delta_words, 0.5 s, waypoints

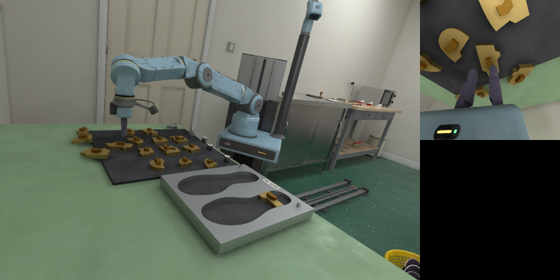R -241 267 761, 4 100 0, 28 -1 -96, 23. Camera 336, 5 31 95, 99 -17 0

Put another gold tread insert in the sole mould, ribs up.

R left 5 down 12 near 6 tipnear 1 ccw 3 tipleft 1
